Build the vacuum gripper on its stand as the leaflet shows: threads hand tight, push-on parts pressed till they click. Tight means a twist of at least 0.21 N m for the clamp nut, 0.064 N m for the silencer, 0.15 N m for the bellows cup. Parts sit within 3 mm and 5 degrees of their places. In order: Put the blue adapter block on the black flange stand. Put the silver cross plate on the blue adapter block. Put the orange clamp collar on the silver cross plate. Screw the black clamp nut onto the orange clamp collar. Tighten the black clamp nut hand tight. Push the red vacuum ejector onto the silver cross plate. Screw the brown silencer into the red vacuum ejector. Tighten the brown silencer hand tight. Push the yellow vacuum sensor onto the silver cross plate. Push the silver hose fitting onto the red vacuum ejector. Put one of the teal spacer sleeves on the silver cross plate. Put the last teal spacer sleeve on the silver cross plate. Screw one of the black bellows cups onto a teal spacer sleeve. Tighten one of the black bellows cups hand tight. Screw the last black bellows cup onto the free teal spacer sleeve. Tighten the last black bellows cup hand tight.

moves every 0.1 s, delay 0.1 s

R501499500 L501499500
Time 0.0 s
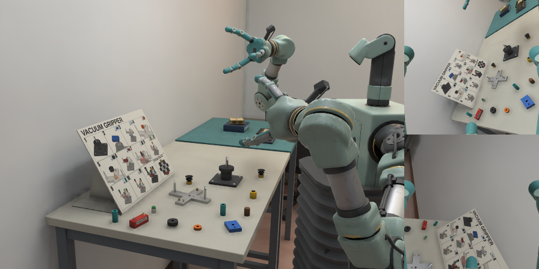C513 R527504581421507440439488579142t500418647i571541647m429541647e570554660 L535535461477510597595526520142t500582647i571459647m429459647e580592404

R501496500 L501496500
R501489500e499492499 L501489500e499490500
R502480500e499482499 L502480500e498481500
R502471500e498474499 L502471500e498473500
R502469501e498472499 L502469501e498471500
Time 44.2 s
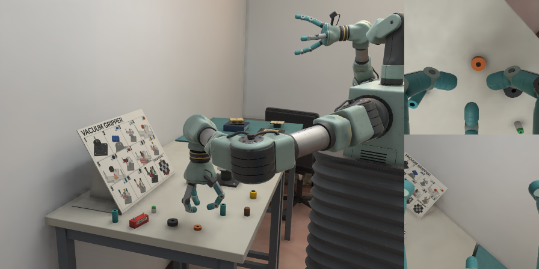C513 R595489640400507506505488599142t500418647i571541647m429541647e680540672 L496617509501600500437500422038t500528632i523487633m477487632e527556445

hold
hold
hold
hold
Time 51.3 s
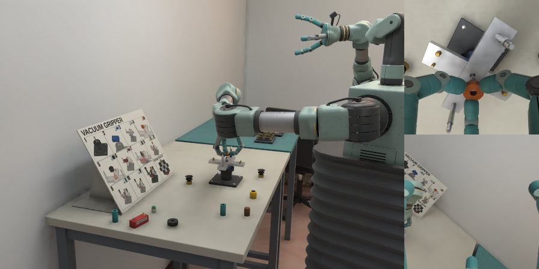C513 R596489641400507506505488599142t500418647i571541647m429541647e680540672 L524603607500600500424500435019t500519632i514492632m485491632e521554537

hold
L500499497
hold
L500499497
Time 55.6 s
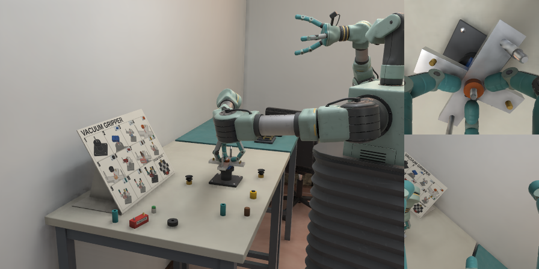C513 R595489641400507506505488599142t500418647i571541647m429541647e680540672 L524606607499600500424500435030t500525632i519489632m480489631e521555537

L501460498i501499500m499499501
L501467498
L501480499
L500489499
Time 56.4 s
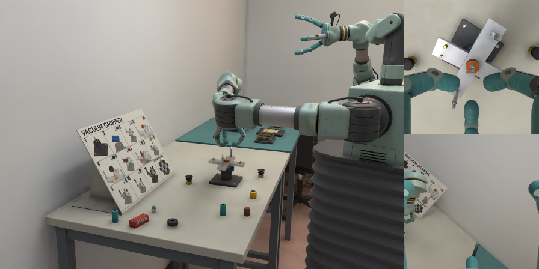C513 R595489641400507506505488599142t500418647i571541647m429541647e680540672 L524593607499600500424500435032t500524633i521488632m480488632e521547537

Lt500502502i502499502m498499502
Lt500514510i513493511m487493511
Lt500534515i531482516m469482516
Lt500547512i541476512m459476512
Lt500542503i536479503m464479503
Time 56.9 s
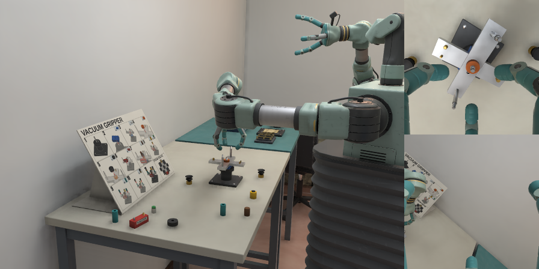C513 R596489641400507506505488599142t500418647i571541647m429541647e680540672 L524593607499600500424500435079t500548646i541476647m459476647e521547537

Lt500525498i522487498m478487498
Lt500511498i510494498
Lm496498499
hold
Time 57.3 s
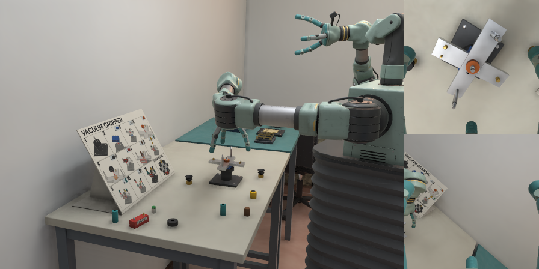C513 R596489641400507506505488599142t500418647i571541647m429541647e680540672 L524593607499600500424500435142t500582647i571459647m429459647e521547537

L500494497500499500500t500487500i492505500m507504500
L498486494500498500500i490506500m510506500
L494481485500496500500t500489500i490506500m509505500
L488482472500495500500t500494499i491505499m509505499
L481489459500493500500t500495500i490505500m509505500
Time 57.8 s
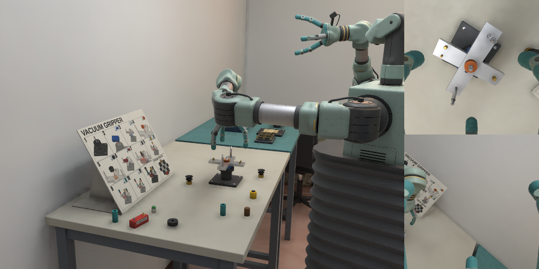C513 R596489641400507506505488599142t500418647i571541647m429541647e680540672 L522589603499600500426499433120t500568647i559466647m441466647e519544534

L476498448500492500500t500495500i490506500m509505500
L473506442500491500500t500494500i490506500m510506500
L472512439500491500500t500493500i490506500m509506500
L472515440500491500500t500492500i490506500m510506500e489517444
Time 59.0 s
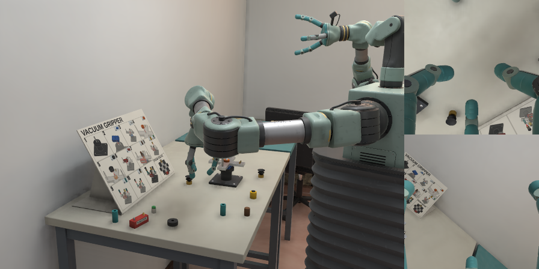C513 R595489641400507506505488599142t500418647i571541647m429541647e679540672 L494601547500600500450500413051t500536647i528484647m472484647e513554480

L472516441500491500500t500496498i491505497m509505497
L472516440500490500500t500498500i498501500m502501500
L473516440500490500500t500493500i496502499m505502499
L474517443500491500500t500499501i505497501m496497501
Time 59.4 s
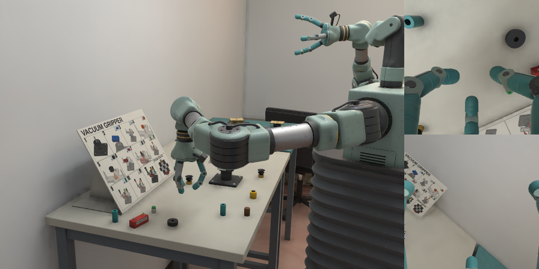C513 R595489641400507506505488599142t500418647i571541647m429541647e679540672 L486606530500600500459500409041t500533646i523487646m477487646e516555469

L477520448499492500500t500499501m496498501
L482522460499493500500
L489523475i502499501
L495518488500497501500
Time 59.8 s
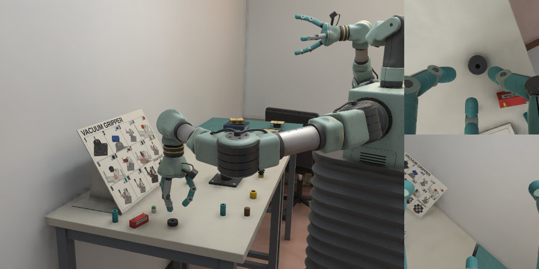C513 R595489640400507506505488599142t500418647i571541647m429541647e679540672 L478614513501600500468500405046t500531647i527485646m473485647e520557457

L499511495
hold
L501500500500500500500
hold
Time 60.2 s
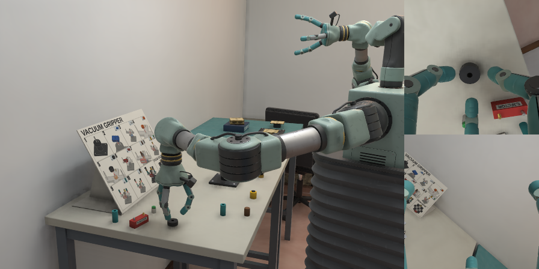C513 R595489641400507506505488599142t500418647i571541647m429541647e679540672 L477617512500600500469500405046t500531647i527485647m473485647e521559457

hold
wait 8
L502498501
hold
hold
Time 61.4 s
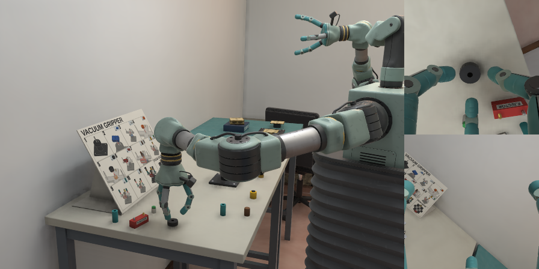C513 R595489640400507506505488599142t500418647i571541647m429541647e679540672 L477617513500600500469500405046t500531647i527485647m473485647e521559457

hold
hold
L502506500e500501503
L502514501e499503505
L502519501
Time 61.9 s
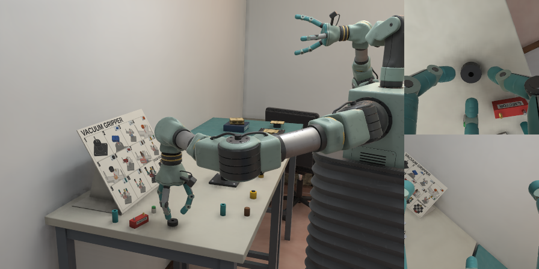C513 R595489641400507506505488599142t500418647i571541647m429541647e679540672 L477617513500600500469500405046t500531647i527485647m473485647e521559457

L501520501
L501517500
L501512500
hold
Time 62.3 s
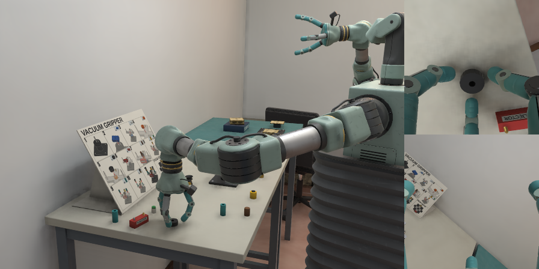C513 R595489641400507506505488599142t500418647i571541647m429541647e680540672 L477624513500600500469500405046t500531647i527485647m473485647e521560458

hold
hold
Lt500495500i496502500m504502500
L501500499t500494500i495503500m505502500
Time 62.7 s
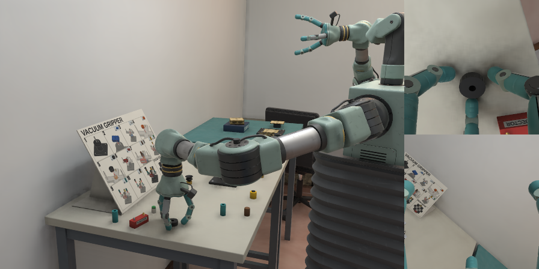C513 R595489640400507506505488599142t500418647i571541647m429541647e680540672 L477626513500600500469500405046t500531647i527485647m473485647e521561458

Lt500494500i495503500m505502500
Lt500494500i495503500m505503500
Lt500494500i495503500m504503500
Lt500494500i495503500m505503500
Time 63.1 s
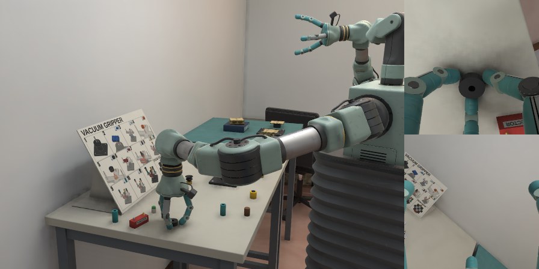C513 R595489640400507506505488599142t500418647i571541647m429541647e680540672 L477626513500600500469500405032t500523647i521488647m479488647e521561458

Lt500494500i495503500m505503500
L501500500t500497499i497502499m503502499
Lt500494497i493504496m507504496
Lt500492495i489506494m511506494
hold
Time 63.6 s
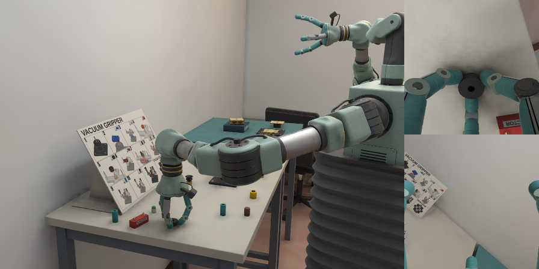C513 R595489641400507506505488599142t500418647i571541647m429541647e680540672 L477626513500600500469500405027t500520647i519489647m481489647e521561458

Li491505496
L501498500m509505496
L501493500
L502486501500499501500
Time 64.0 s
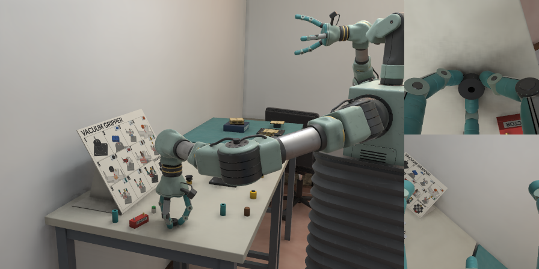C513 R595489641400507506505488599142t500418647i571541647m429541647e680540672 L477626513500600500469500405026t500520646i518490646m481489646e521561458

L503473505500498501500
L507462511500497500500
L512456523500497500500
L518456535500496500500
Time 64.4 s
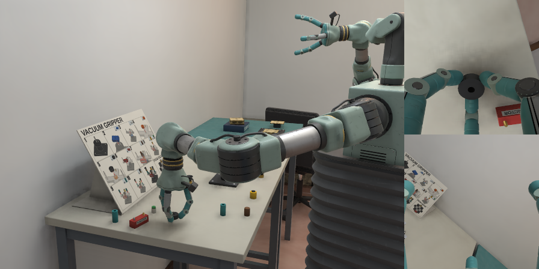C513 R595489640400507506505488599142t500418647i571541647m429541647e680540672 L478618515500600500471500404026t500520646i518490646m481489646e520558459

L524460546500496500500
L526466552500495500500
L529472556500496500500
L529477558500496500500
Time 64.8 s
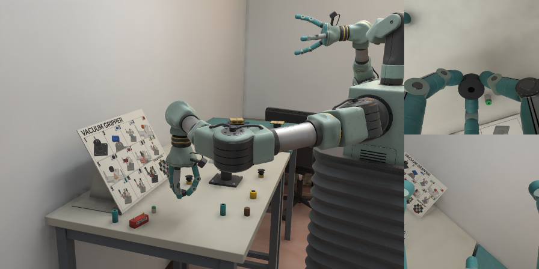C513 R595489641400507506505488599142t500418647i571541647m429541647e680540672 L484606528500600500475500403026t500520646i518490646m481489646e517555465

L530480559500495500500
L530481560500495500500
L531482560500495499500
L531482560500496499500
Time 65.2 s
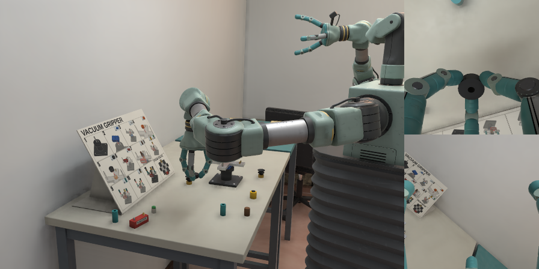C513 R595489641400507506505488599142t500418647i571541647m429541647e680540672 L494599547499600500480500402026t500520646i518490646m481489646e513554480

L530482559500496500500
L530483559501495500500e499487558
L530483559501495500500
L530483559501495500500
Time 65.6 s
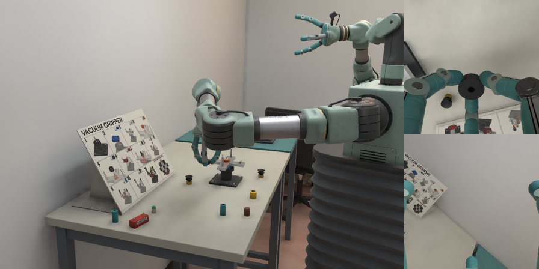C513 R595489641400507506505488599142t500418647i571541647m429541647e680540672 L504594567500600500485500401026t500520646i518490646m481489646e511551499

L530484560500496500500
L530486560500496500500
L530493559500496500500
Re498501500 L529500556501495500500t500493498i490504496m510506496e519495557
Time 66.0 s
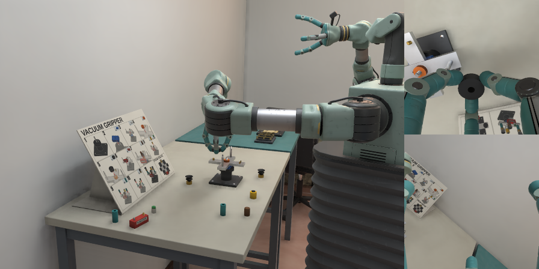C513 R595489641400507506505488599142t500418647i571541647m429541647e680540672 L514589587500600499490500400026t500520646i518490646m481489646e514547519

L525511547501496500500
L519520536501496500500
L512527521
L506527510
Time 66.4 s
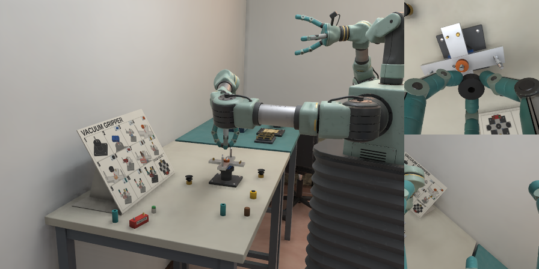C513 R596489641400507506505488599142t500418647i571541647m429541647e680539672 L522592604500600499495500400026t500520647i518489646m481489647e520546535

L502518503
hold
hold
L501499498i491506496m511505495
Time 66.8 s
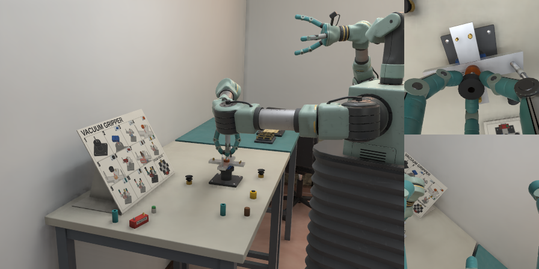C513 R595489641400507506505488599142t500418647i571541647m429541647e680539672 L523599607500600500497500400026t500520647i518489646m481489647e521551537

L501499498
hold
hold
L500500497
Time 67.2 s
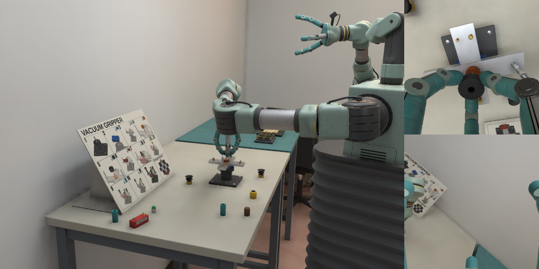C513 R596489641400507506505488599142t500418647i571541647m429541647e680539672 L524599607500600500496500400026t500520647i518490646m481489646e521552537

L500501496
L500502496
L500502497
L500503497
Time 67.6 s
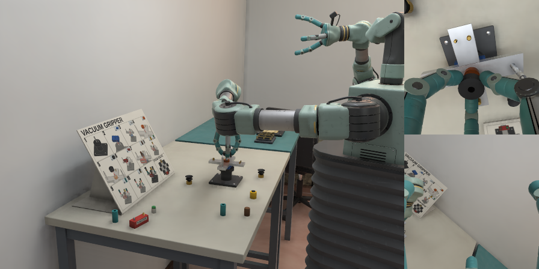C513 R596489641400507506505488599142t500418647i571541647m429541647e680539672 L524600606500600500496500400026t500520647i518490646m481489646e521552537

L501503498
L501503498
L500502498
hold
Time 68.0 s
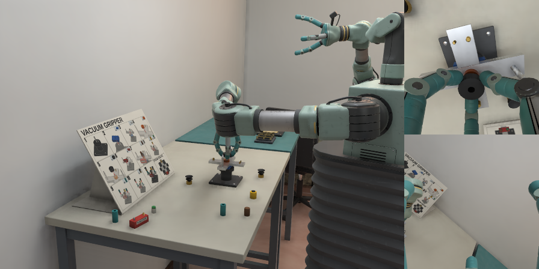C513 R596489641400507506505488599142t500418647i571541647m429541647e680539672 L524601606500600500496500400026t500520647i518490646m481489646e521553536

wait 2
L501499498
hold
Lt500492496i488506494m512507494
L501500499t500488495i484508492m516510492
L501502499t500488494m517510491
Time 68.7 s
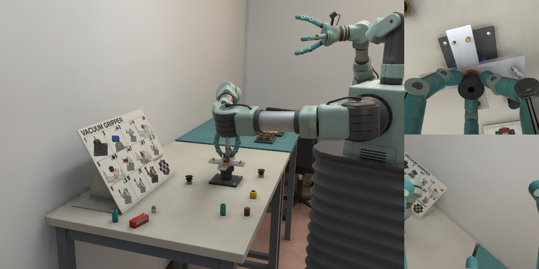C513 R596489641400507506505488599142t500418647i571541647m429541647e680539672 L524602606500600500496500400025t500519647i518490646m481489646e521553536

L500503499
L500503498
hold
L501501498500503500500
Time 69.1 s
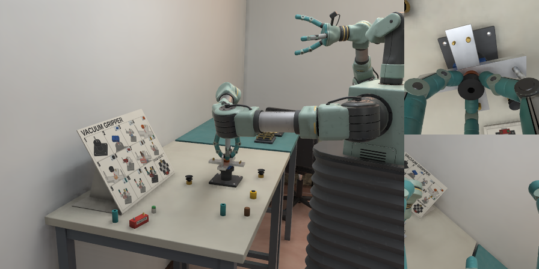C513 R596489641400507506505488599142t500418647i571541647m429541647e680539672 L524602606500600500496500400025t500519646i517490646m481489646e521554536

L500501498500524500500
L500501498500548500500
L499501498500567500500
L499501498500575500500
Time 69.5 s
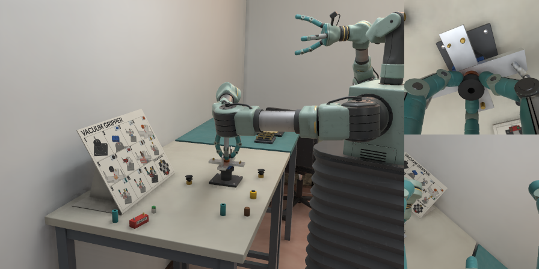C513 R596489641400507506505488599142t500418647i571541647m429541647e680539672 L524602606500600500476500403025t500519646i517489646m481490646e521553536

L499501498500577500500
L499501499500578500500
L499501499500578500500
L500501499500579500500
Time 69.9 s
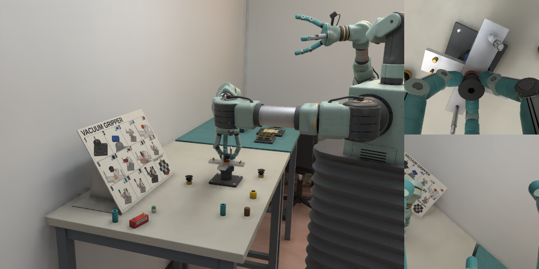C513 R596489641400507506505488599142t500418647i571541647m429541647e680540672 L523603606500600500411500454025t500519646i517490646m481490646e520547536

L500501500500579500500e502489504
L500501500500579500500
L501501500500578500500
L501501500500578500500
